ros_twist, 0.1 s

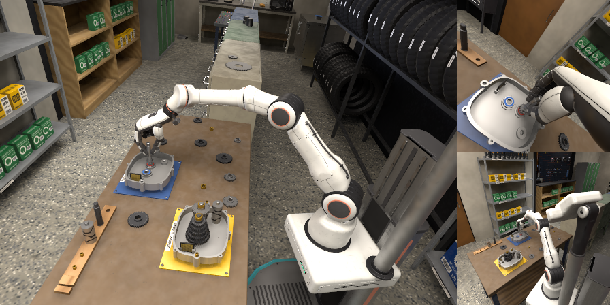R 730 -407 117, 4 1 -100, 99 -12 4, 5, tips 21 52 176, 34 79 178, 9 78 178, -14 61 79, -31 59 72. Base. Camera 612 631 839, -18 -80 -57, -98 15 10

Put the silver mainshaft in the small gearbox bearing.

twist: {linear: {x: -0.006, y: -0.013, z: -0.004}, angular: {x: 0.00, y: 0.00, z: 0.00}}
gripper: {position: 0.000}
thumb: {thumb_x: 0.000, thumb_y: 0.000, thumb_z: 0.000}
index: {index_x: 0.000, index_y: 0.000, index_z: 0.000}
middle: {middle_x: 0.000, middle_y: 0.000, middle_z: 0.000}
ring: {ring_x: 0.000, ring_y: 0.000, ring_z: 0.000}
little: {little_x: 0.000, little_y: 0.000, little_z: 0.000}
cmd_vel: {linear: {x: 0.000, y: 0.000}, angular: {z: 0.00}}
